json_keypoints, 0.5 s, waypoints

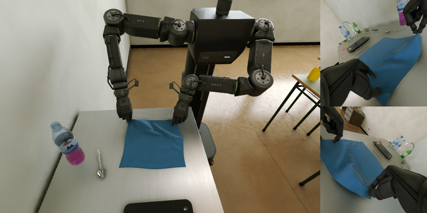R 377 -460 954, 3 1 -100, 97 23 3, 0, tips 12 31 105, 14 41 105, 5 38 53, -9 36 47, -18 35 43. L 379 -254 928, -5 -21 -98, -96 29 -1, 14, tips 13 -21 104, 13 -58 106, 6 -36 62, -8 -34 53, -18 -33 48. Camera 888 -363 1504, -73 6 -68, 7 100 1
{"right": {"points": [373.8, -460.3, 1074.1, 367.1, -462.0, 953.9, 386.6, -457.4, 954.4], "thumb": [11.9, 31.2, 105.3], "index": [14.2, 41.3, 104.9], "middle": [5.3, 37.7, 53.2], "ring": [-8.6, 36.2, 46.9], "little": [-18.4, 35.0, 42.5]}, "left": {"points": [385.0, -228.5, 1045.3, 362.4, -249.2, 928.0, 395.0, -258.9, 928.4], "thumb": [12.6, -20.6, 104.3], "index": [12.9, -58.2, 105.5], "middle": [5.5, -36.3, 61.8], "ring": [-7.8, -33.5, 53.3], "little": [-18.2, -33.1, 47.9]}}

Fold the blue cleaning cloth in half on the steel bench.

{"right": {"thumb": [14.2, 48.3, 99.0], "index": [17.5, 28.0, 98.5], "middle": [5.2, 37.7, 53.1], "ring": [-9.0, 35.7, 46.5], "little": [-18.1, 35.0, 42.5]}, "left": {"points": [384.9, -228.8, 1046.4, 357.4, -248.1, 929.5, 396.0, -259.6, 929.2], "thumb": [12.7, -16.0, 104.3], "index": [12.8, -61.9, 105.4], "middle": [5.5, -36.4, 62.7], "ring": [-7.8, -33.5, 55.0], "little": [-18.2, -33.1, 49.9]}}
